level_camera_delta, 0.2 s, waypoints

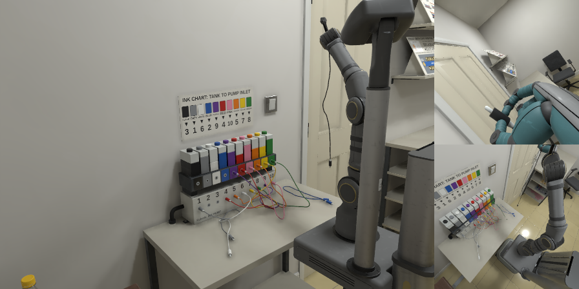R 467 -40 1412, -24 7 97, 97 0 24, 2, tips 17 28 90, 18 47 92, 5 38 53. Base. Camera 696, -1 26 96, 100 5 0

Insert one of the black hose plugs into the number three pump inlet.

R462524461494485499498t502516491i500486491m500501499 B500500500
